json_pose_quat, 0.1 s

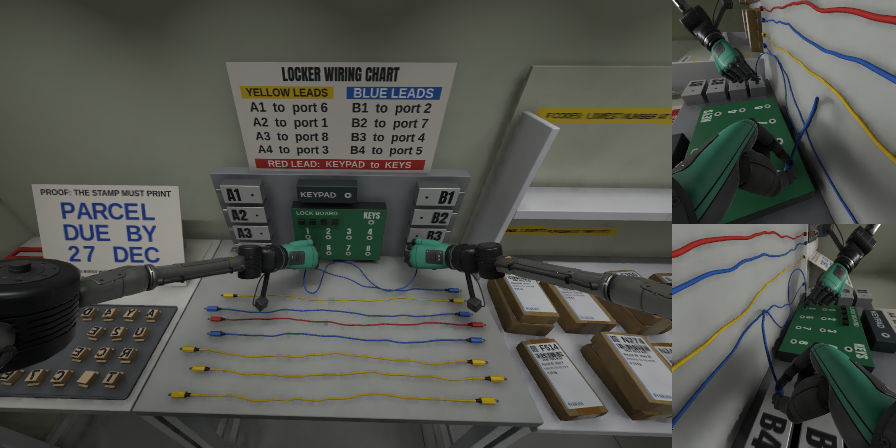R 637 -224 62, 76 -1 -65, 2 100 1, 2, tips 15 34 124, 16 58 125, 7 44 69, -10 41 61, -21 40 55. L 647 79 54, 79 -3 -61, 3 100 0, 1, tips 15 -35 124, 16 -58 126, 6 -45 63, -10 -43 56, -22 -41 51. Base. Head 0 36. Camera 112 0 609, 78 0 -63, 0 -100 0
{"right": {"position": [0.637, -0.224, 0.062], "rotation": [0.419, 0.011, 0.908, -0.001], "gripper": 0.002, "thumb": [0.015, 0.034, 0.124], "index": [0.016, 0.058, 0.125], "middle": [0.007, 0.044, 0.069], "ring": [-0.010, 0.041, 0.061], "little": [-0.021, 0.040, 0.055]}, "left": {"position": [0.647, 0.079, 0.054], "rotation": [0.440, 0.014, 0.898, -0.007], "gripper": 0.001, "thumb": [0.015, -0.035, 0.124], "index": [0.016, -0.058, 0.126], "middle": [0.006, -0.045, 0.063], "ring": [-0.010, -0.043, 0.056], "little": [-0.022, -0.041, 0.051]}, "base": [0.000, 0.000, 0.000], "head": [0.000, 0.627]}

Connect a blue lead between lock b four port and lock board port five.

{"right": {"position": [0.636, -0.223, 0.063], "gripper": 0.000, "thumb": [0.016, 0.045, 0.121], "index": [0.017, 0.048, 0.122], "middle": [0.007, 0.044, 0.066], "ring": [-0.010, 0.042, 0.058], "little": [-0.021, 0.040, 0.054]}, "left": {"position": [0.645, 0.079, 0.054], "rotation": [0.439, 0.014, 0.898, -0.008], "gripper": 0.000, "thumb": [0.018, -0.045, 0.121], "index": [0.017, -0.047, 0.122], "ring": [-0.010, -0.043, 0.055], "little": [-0.021, -0.041, 0.051]}, "head": [0.002, 0.627]}
